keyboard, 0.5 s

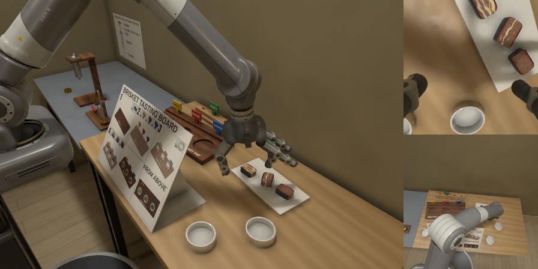R 124 518 632, 15 99 7, 99 -16 5, 102, tips 0 -64 176, 30 126 156, 0 60 178, -30 123 159. Base. Camera 651, -1 54 84, 100 1 0

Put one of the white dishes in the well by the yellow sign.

> a66 f14 s94 i7 e15 j3 x1 ring 0 1 0
